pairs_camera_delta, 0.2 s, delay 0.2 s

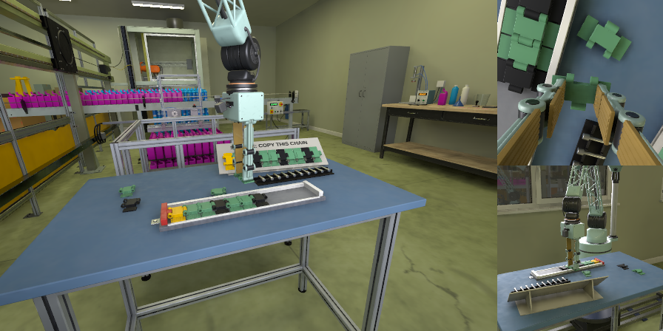R -16 15 750, 1 95 32, -47 -28 84, 41. Camera 324, -3 -95 -31

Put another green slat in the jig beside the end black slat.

position x=+74 y=+28 z=-60 rotation rx=-0.5 ry=+8.3 rz=+2.0 grip=-11
